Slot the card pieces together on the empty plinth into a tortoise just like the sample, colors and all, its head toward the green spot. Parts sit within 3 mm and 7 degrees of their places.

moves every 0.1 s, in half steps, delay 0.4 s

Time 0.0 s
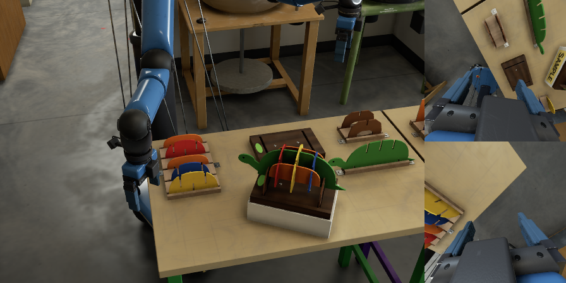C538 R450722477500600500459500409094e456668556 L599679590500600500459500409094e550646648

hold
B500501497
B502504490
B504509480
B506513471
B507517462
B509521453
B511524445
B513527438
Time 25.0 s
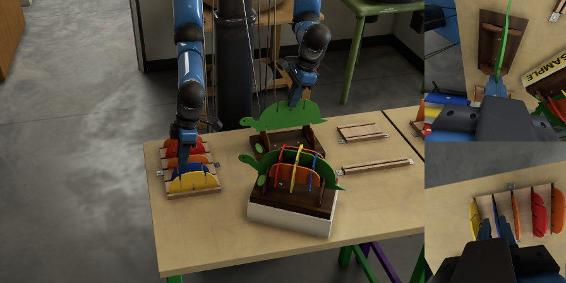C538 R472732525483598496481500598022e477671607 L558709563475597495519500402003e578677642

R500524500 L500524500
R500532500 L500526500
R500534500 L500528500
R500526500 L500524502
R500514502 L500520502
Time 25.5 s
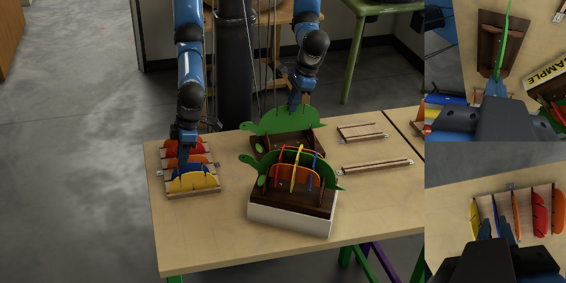C538 R472733525483598497481500598022e477671607 L557715563475597496519500402003e578678643

R500506502
hold
hold
hold
R500500500500500498478 L500504500500500500519
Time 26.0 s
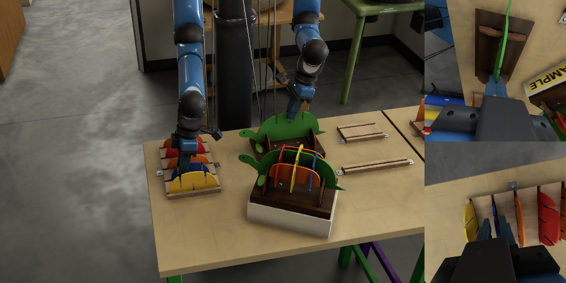C538 R472741525483598496481500598022e477670606 L557722563475597495519500402003e578678645

hold
hold
hold
L500500500
hold
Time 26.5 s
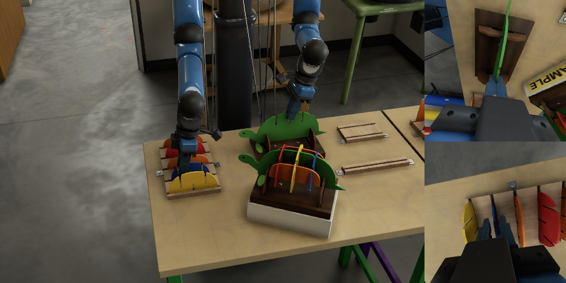C538 R472741525484599496481500598022e477670606 L557722563475597495519500402003e578678645

R500494500 L500492502
R500482500 L500484502
R502464500 L508470501
R506442501500498502500 L520452504
R521422506500490502500 L541450508
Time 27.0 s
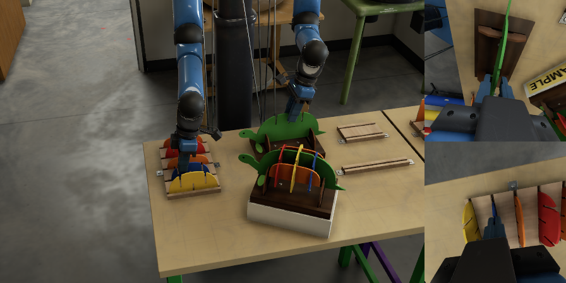C538 R472741525484599497481500598003e477670606 L557722563475597495519500402022e578678645

R542406514502480500500 L569458513
R569406525502470500500 L590478517
R594420532502458500500 L608502522
R609440537502450500500 L616520524
R617460540502448498500 L616528522
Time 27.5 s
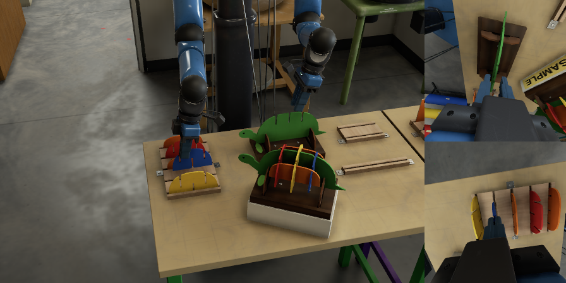C538 R475726526483598495475501597003e478672608 L564712564475597495519500402022e580678644

R619474540500446498500 L616532522
R619480540500444500500 L616532522
R619482540502444500500 L608530520
R619482540502446498500 L596526518
R619482540500446498500 L573520514
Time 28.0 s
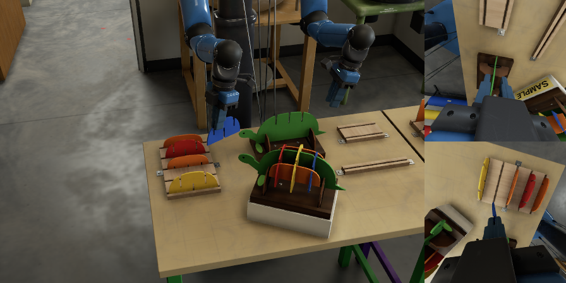C538 R502708535487598489437500578003e485674614 L594714571474596495519500402022e587679647

R621482541500444498500 L547514509
R619482540500446500500 L526506505
R616484542500446500500
R611488539500448498500 L500500500
R597496534502456498500
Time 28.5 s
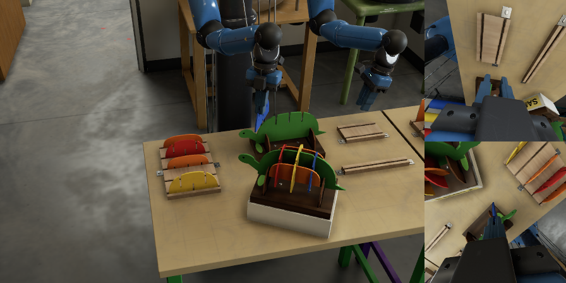C538 R535703547494598483406500535003e495674618 L619721576474596495519500402022e594678647

R574502526500466498500
R548508517500478498500
R525506509500488498500
R508502503
hold
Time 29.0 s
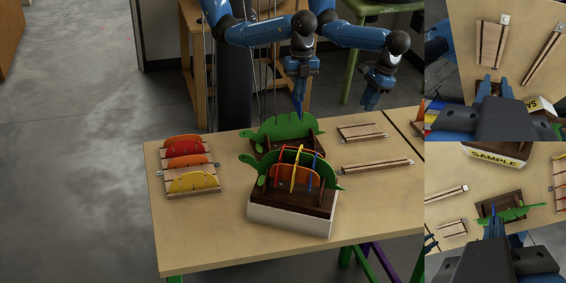C538 R564700557502599483401500489003e507670619 L622722576475597495519500402022e595677646

hold
L500500500
R500504500
R500510502
R498516502
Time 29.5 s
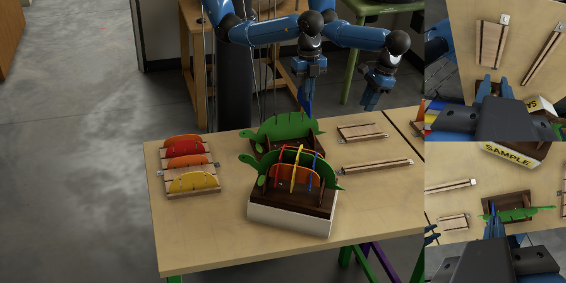C538 R569701559504598483402501481003e510669619 L621722576475597495519500402022e595677646

R498520500
R500528500
R500536500
R500540502
R500540500
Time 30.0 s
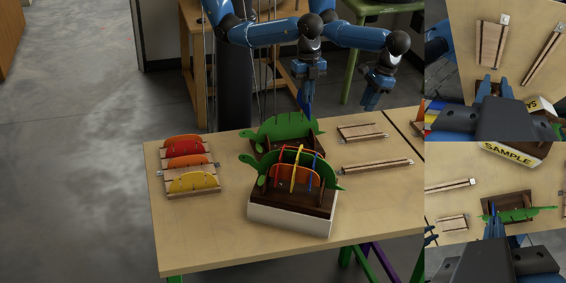C538 R569704559504598483402501481003e509669620 L622722576475597495519500402022e595677646

R500540500
R500542502
R500542502
R500538502
R500526500
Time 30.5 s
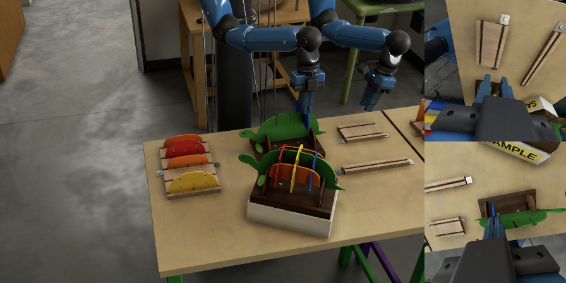C538 R569715559504598483402501481003e508670621 L622722576475597495519500402022e595677646

R500510500
hold
hold
R500500500500500502519
hold
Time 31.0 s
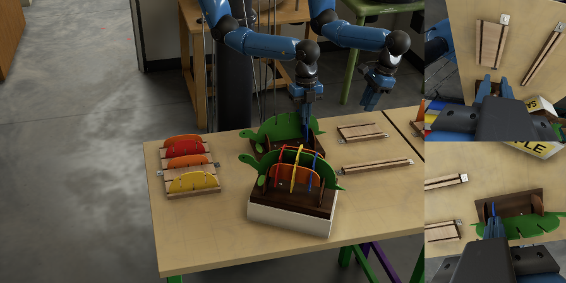C538 R569724559504598483402501481003e507671622 L622722576475597495519500402022e595677646

hold
hold
hold
hold
R500494500
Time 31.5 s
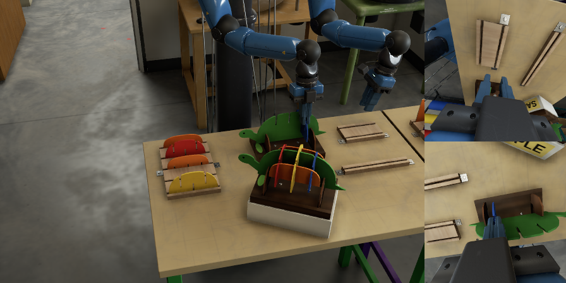C538 R569724559503599483402500481008e507671622 L622722576475597495519500402022e595677646

R500482500
R498464500
R492446497500502500500
R477442490500510500500
R457452478500522500500
R431474465498532500500
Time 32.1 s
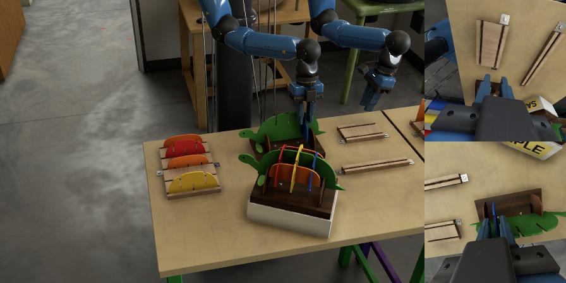C538 R569723559503598483402500481022e507671622 L622722576475597495519500402022e595677646

R407498452498542500500
R392516447498550502500
R388524445498554502500
R387526442496554501500
R386526444496554501500
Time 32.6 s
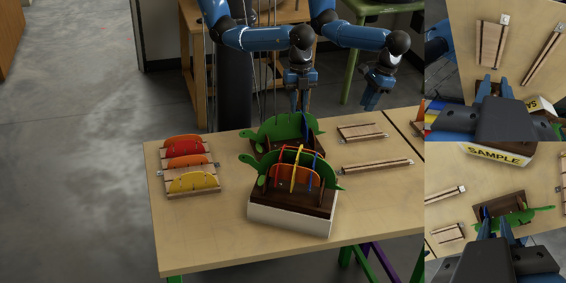C538 R560710554501598482400500496022e504671620 L622722576475597495519500402022e595677646

R388526445498554502500
R386526444497554504500
R386526444497552504500
R386526444497552504500
R386524444497554504500
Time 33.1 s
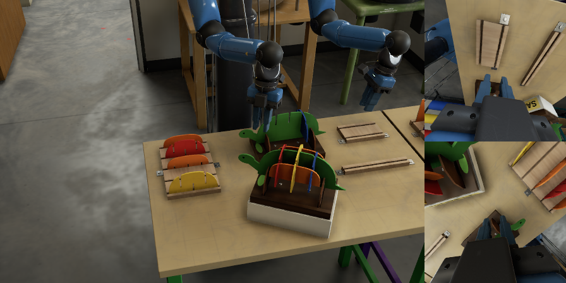C538 R529716539491598482411501545022e494673617 L621722576475597495519500402022e595677646

R388524447497554504500
R395522450497550504500
R407520454497544504500
R429516464498534502500
R455510477498522502500
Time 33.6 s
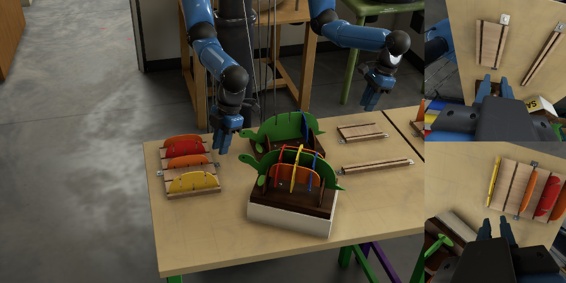C538 R497724523481597488445500584022e487670607 L622722576475597495519500402022e595677646

R477504490498510502500
R492498497
R500498500500500500500
hold
hold
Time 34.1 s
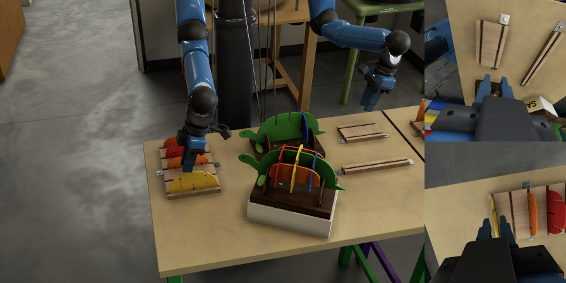C538 R475729512475597495480500598022e481662594 L621722576475597495519500402022e595677646

R500512498
R498526498
R500532498
R500532500500500500488
R500526502
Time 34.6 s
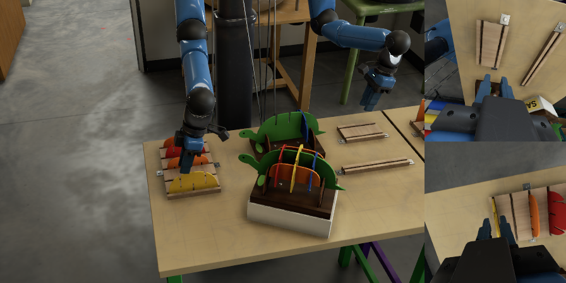C538 R474729511475597495481500598022e481662593 L622722576475597495519500402022e595677646

R500514502500500500478
R500504500
hold
R500500500
R500498500
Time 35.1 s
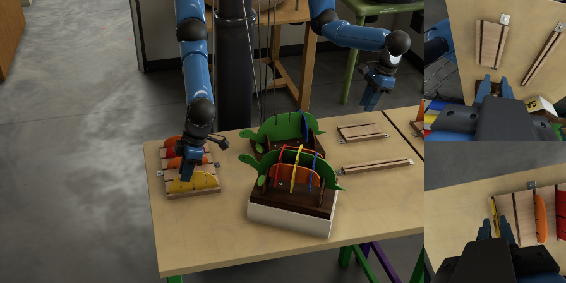C538 R474737511475597495481500598022e481660591 L622722576475597495519500402022e595677646

R500488500
R500474500
R506448503500498500500
R513424508500492500500
R533408518500482500500
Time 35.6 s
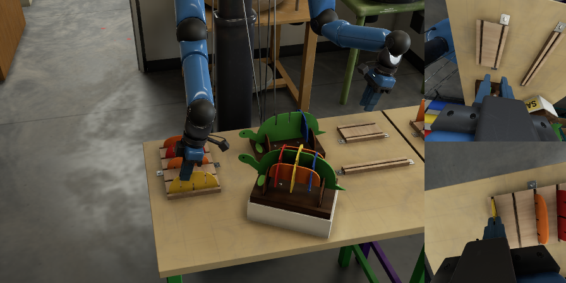C538 R474738511475597495481500598003e481659590 L622722576475597495519500402022e595677646

R557402531502470500500
R585412544502456500500
R604430554502446500500
R613454560502440502500
R615470560502438500500
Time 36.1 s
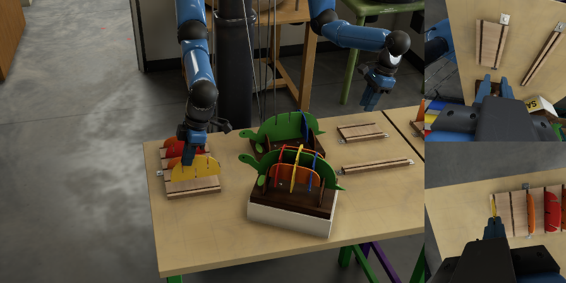C538 R478722513476597493474501597003e482664596 L621722576475597495519500402022e595677646

R617478560500438500500
R619478561500438500500
R617480562502438498500
R617480562502438498500
R619480563500438500500
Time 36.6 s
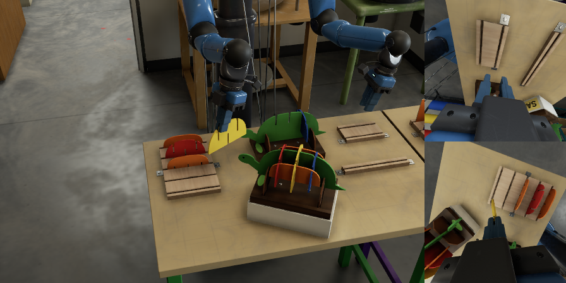C538 R505704527481597482430500572003e489671610 L622722576475597495519500402022e595677646

R617482562500440500500
R606490556502444498500
R591498547502452498500
R565506534500466498500
R537508521500480500500
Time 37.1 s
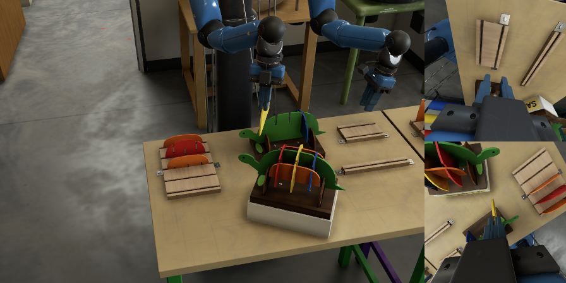C538 R537698545494596474402500520003e497673619 L621722576475597495519500402022e595677646

R517506509500490500500
hold
hold
hold
hold
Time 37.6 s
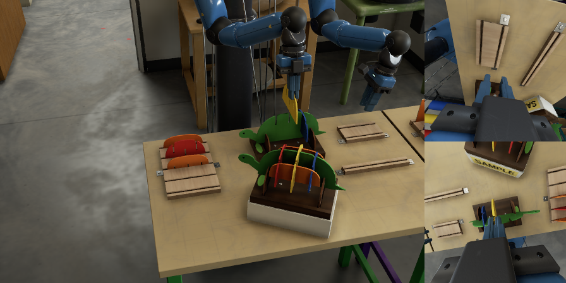C538 R558698556504597474402500482003e503673622 L622722576475597495519500402022e595677646

R497506504
R497514504
R498518502
R500522502
R500532500
R500540500
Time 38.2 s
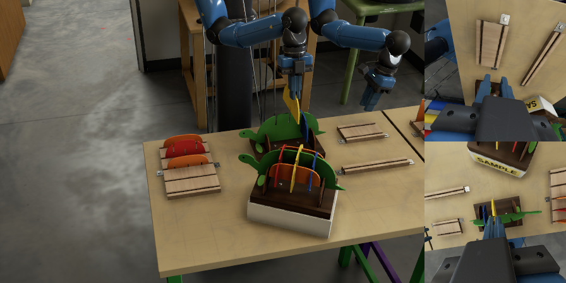C538 R559699557505597474402500481003e503673623 L622722576475597495519500402022e595677646

R500542502
R500540502
R500540500
R500542500
R500540502
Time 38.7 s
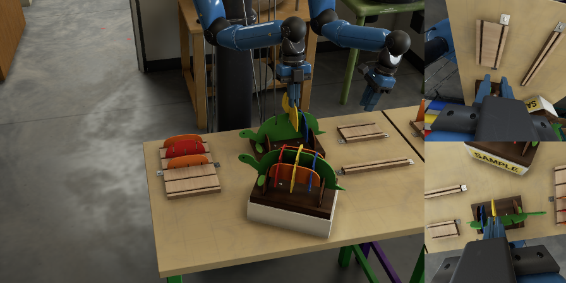C538 R558707557505597474402500481003e501674625 L622722576475597495519500402022e595677646

R500532502
R500518500
hold
hold
R498502500500500500519
